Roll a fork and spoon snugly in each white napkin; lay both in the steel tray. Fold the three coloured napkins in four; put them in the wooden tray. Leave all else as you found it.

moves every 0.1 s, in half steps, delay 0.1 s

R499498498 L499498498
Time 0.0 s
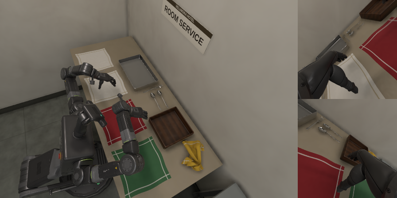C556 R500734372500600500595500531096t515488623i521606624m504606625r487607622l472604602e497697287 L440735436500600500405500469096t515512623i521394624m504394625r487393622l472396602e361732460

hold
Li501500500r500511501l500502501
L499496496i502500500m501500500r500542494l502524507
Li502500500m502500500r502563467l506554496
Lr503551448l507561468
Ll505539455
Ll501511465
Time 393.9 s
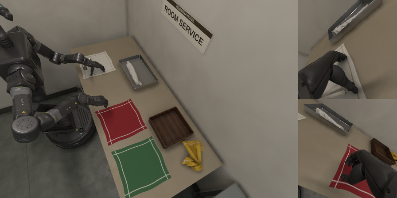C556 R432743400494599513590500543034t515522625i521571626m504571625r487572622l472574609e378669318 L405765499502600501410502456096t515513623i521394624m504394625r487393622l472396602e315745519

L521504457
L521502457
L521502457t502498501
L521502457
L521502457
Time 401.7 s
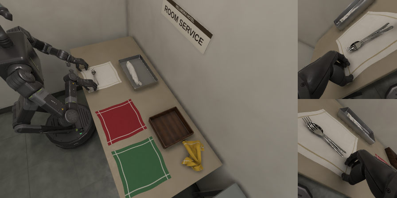C556 R400764452502600501590498544028t515526624i521567625m504570625r487567622l472569609e390730364 L371764507502600501410503456029t515475624i521432625m504430625r487433622l472430610e286736542

Rt500496501i500503500m500499500r500504500l500504500 Lt501486497m500504499r500502500l501503500
Rt499491502i500504501r500504500 L500502500t499511503i500494502m500498501r500496500l500497500
R502504499t499494502i500502501r500499500l500499500 L500504500t499512504i500495502m500498501r500500499l500500499
Rt500502500i500497500m500499500r500495500l500495500 Lt499505502i500498501m500500501r500504500l500504500
Rt501509498i500493498m500498499 Ll500505500
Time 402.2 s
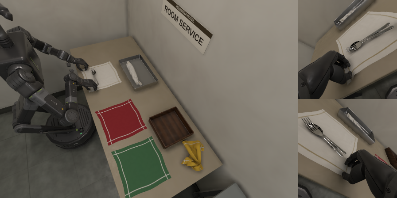C556 R400764453503600501590497544025t515529624i521568625m504569625r487567622l472569609e390730364 L371765507503600501410503456017t516466623i521436625m504432625r487433622l472432609e286736541

R502506499500500500500t500497501i499500500m500498500r500501500l500502500 Lt500502501r500504500
Rt500496501i500502500m500500501r500501500l500501500 Lt500498500i500502500m500502500l500502500
Rt500501500i500499500m500499500r500498500l500498500 L502506501r500501500
Rt501510498i500493499m500497499 L502504501r500501500
Rt501514496i500491498m500496499 Lt500499500r500502500l500501500
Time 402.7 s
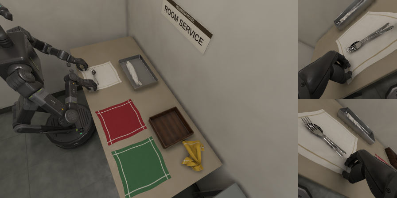C556 R400765453503600501590497544018t516533623i521564625m504567625r487564622l472566609e390730364 L371765507503600501410503456013t515465623i521438625m504435625r487439622l472437609e286736541

Rt502520492i500489496m500494498r500498500l500498500 Lt500495499i500503499m500502500l500501500
R502504501t501515494i500491497m500495499r500497500l500497500 Lt501492498i500505499m500503500
Rt500506498i500496499r500497500 Lm500503499l500501500
R500504500t500500501i499497500r500497500l500497500 L500504500t500496499m500502500r500501500l500502500
Rt501497502i499498500m500500501 L500506500498500501500t500501500i500501500r500502500
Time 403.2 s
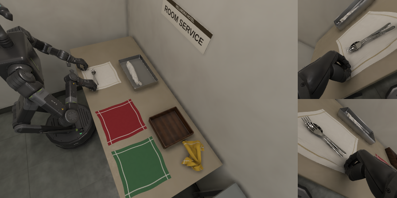C556 R400765453503600501590497544000t515548619i521556623m504560623r487560622l472562609e390730364 L371765507503600502410503456003t516458621i521442624m504438624r487440622l472438609e286736541

Rt501495503i500500501r500498500l500498500 Lt499503502i500499501m500500501l500502500
Rt500494503i500501501m500501501r500498500l500498500 Lt499505502
Rt500494502 Li500498501r500501500
R502506499t500495502m500501501r500498500l501498500 L500506500t500502500i500499500m500500501r500502500l500501500
Rt500494502i500502501 Lt500502501
Rt500499501i500500501m500500501 Lt500498500i500501500m500501500
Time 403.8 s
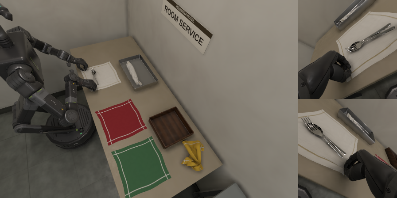C556 R401765453503600502590497544000t515543621i521555624m504560624r487557622l472558609e389730364 L372765507503600501410503456004t516460622i521442624m504439624r487443622l472441609e286736542

Rt501505498i500497499m500499500 L502506501t501491497i500505499m500503499
R502504499t501508497i500496499m500498500 Lt501486495i500508498m500504499l500501500
Rt501507498m500498500r500499500l500499500 L502504501t501489495
Rt502512495i500493497m500496499 L500504500t502486494i499508497m500504499r500501500l500502500
R500506500t503515494i499491497m500496499 Lt502487494
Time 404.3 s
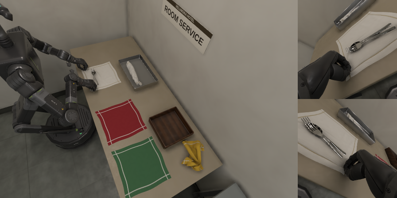C556 R401765453503600501590497544000t515545621i521554624m504558624r487555622l473557609e390730364 L372765507503600501410503456000t516454620i521445624m504443623r487444622l472442609e286736542

Rt503519490i499488495m500495498r500499500l500499500 Lt503482491i499512495m500504498r500502500
R502504499t504519490i499487495 L502506501t504481491i500513495m500504499l501501500
Rt504519490m500496499r500498500l500498500 Lt504482491m500504499
R502506499 Lt504482491i499514495m500504499r500501500l500501500
Ri499486495 Li498515494r500502500l500502500
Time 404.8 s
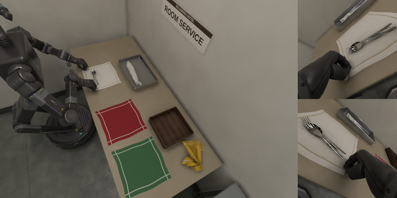C556 R401765453503600502590497544000t514549620i521554624m504555623r487554622l473556609e390730364 L372765507503600501410503456000t515450620i522445624m504446623r487446622l473444609e286736542

Rt505518490i499486494m501496498r500499500l500499500 Lt504482491m500504499
Rt505519490 Ll500502500
Ri498486494m500495498r500499500l500499500 Lt504481490i499516494r500501500
R502500501500500500500t501491504i499502501m500502502r500497500l500498500 L502500501500500500500m501504498r500501500
Rt501494504i499499501m500499502r500494500l500495500 Ll500501500
Rt501496504i499498501m500498502l500495500 Lt504482490m501505498r500501500
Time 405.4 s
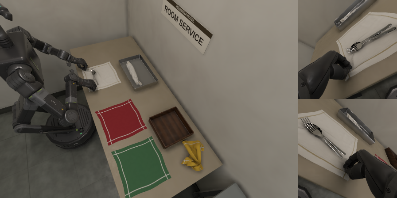C556 R401765453503600502590496544000t514546622i522554625m504555624r487551622l473553609e390730364 L372765507504600501410504456000t515448619i524447625m504448623r487449622l472447609e286736542

Ri500497501m500496501 Lr500501500l500501500
Rt501503501i500495500m500495500
Rt501503500i500493498m500494499 Lm500505498r500501500
Rt501506498m500497499
Rt502516494i498488495m500494497
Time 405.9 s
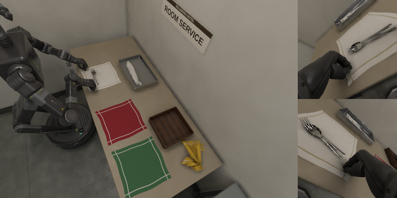C556 R401764453503600502590496544000t514544625i522551626m504550626r487547622l473549609e390730364 L372765507504600501410503456000t515447619i524448625m504448623r487450622l472448609e286736542

R499504498t502512495i498492497m500497498r500503500l499502500 L500498500t503489494i496511495m500503499r500498500l500499500
R499500498t502506498i499497499m500498499l500503500 L500496500t501501501i497505498m500499500r500496500l500496500
R497496497498500501500t502495499i500505500m501506500r501506499l500507500 L499492498501500502500t500518505i498493501m500491502r500490500l500490500
R495492497499500502500t502495500m500501500r500505500l500505500 L497490497t501517505i500496501m500496502r500495500l500493500
R493490496499500502500t502495500i500506500m500506500r500507500l500506500 L493488496501500502500t501519504i500493500m500492501r500492500l500494500
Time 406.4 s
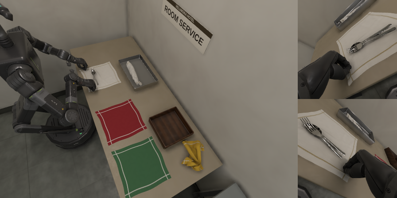C556 R401764453503600501590497544000t513541624i521551626m504552625r488551621l472553609e390730364 L372764507503600501410503456000t514454621i522444625m504444625r487444622l472441609e286736542

R488490495t502491500i500512500m500510500r500511500l500508500 L491488496t500515501i499490500m500490500r500491500l500492500
R491492496t501487500i500514500m501511499r500515500l501510500 L493492496t500515501i499486500m500488500r500486500l499487500
R493496498t500484500i500515500m501512500r500511500l500515500 L495496497t500511500m500489500r500491500l500488500
Rt500489500i500512500m500512500r500510500 Lr500493500l501493500
Rr500506500l500509500
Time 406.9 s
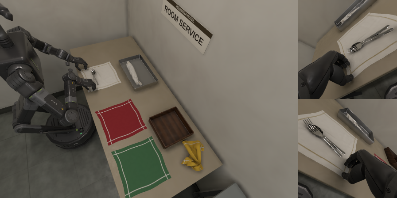C556 R399762452502600501590498544027t515525625i521567626m504566625r488567621l473569609e390730364 L370762506502600501410502456033t515477625i521428626m504429625r487429622l472426610e286736541

Rl500504500
Rm500501500r500502500
Lt500501500m500499500r500499500l500499500
R505500503t500499500i500501500m500501500r500502500l500501500 L504500501
R509500504r500501500 L507502504
R510502506 L509504504
